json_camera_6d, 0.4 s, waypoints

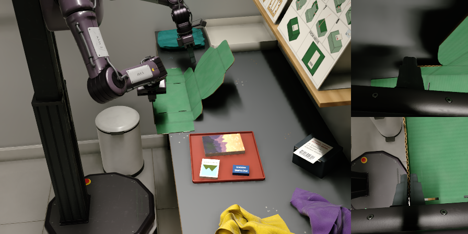R -94 -75 1884, -2 42 91, 99 -9 6, 3. L 79 -255 2098, 27 89 36, 9 35 -93, 0. Base. Camera 1870, -4 -82 -57
{"right": {"position": [-0.094, -0.075, 1.884], "rotation": [-0.105, -0.901, 0.420, 0.994, -0.088, 0.059], "gripper": 0.003}, "left": {"position": [0.079, -0.255, 2.098], "rotation": [0.958, -0.288, -0.017, 0.088, 0.349, -0.933], "gripper": 0.000}, "base": [0.000, 0.000, 0.000]}

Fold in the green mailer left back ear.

{"right": {"position": [-0.094, -0.073, 1.885], "rotation": [-0.104, -0.902, 0.419, 0.994, -0.085, 0.062], "gripper": 0.000}, "left": {"position": [0.092, -0.209, 2.110], "rotation": [0.957, -0.288, -0.022, 0.085, 0.352, -0.932], "gripper": 0.000}, "base": [0.000, 0.000, 0.000]}
